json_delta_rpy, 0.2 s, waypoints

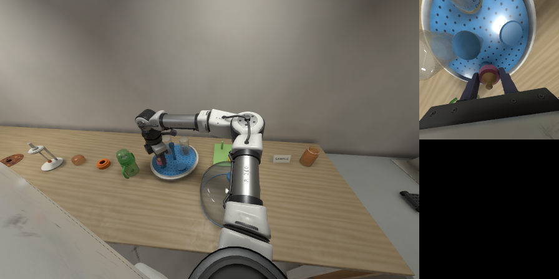R 541 439 84, 0 0 -100, -37 -93 0, 43. Base. Head 26 41. Camera 246 38 593, 68 33 -65, 44 -90 0

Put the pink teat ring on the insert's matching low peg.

{"arm": {"position": {"x": 2.3, "y": 8.9, "z": -3.0}, "rotation": {"roll": 0.3, "pitch": -0.2, "yaw": 0.8}, "grip": 0.35}}
